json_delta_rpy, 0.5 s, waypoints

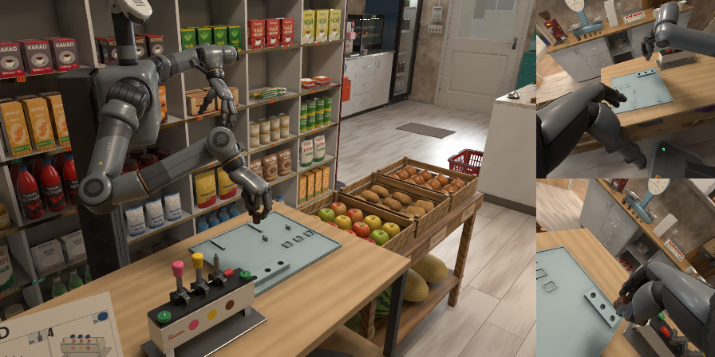R 409 -470 1060, -1 0 -100, 76 -65 -1, 15, tips 16 31 123, 25 63 125, 6 63 125, -13 42 57. L 320 -35 1219, -37 -12 -92, -69 69 19, 96, tips 17 13 122, 29 -106 123, 6 -107 125, -18 -107 121. Base. Camera 263 -1512 1616, 16 90 -40, 99 -17 0

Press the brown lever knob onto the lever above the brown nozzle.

{"right": {"position": {"x": -58.8, "y": -91.3, "z": 34.8}, "rotation": {"roll": -0.4, "pitch": 0.2, "yaw": -22.2}, "grip": 0.01, "thumb": {"thumb_x": 6.2, "thumb_y": 41.1, "thumb_z": -21.4}, "index": {"index_x": -2.0, "index_y": -22.4, "index_z": -9.4}, "middle": {"middle_x": 0.0, "middle_y": -22.5, "middle_z": -11.9}, "ring": {"ring_x": 0.1, "ring_y": 0.4, "ring_z": -0.4}}, "left": {"position": {"x": 0.0, "y": -0.2, "z": -0.1}}}
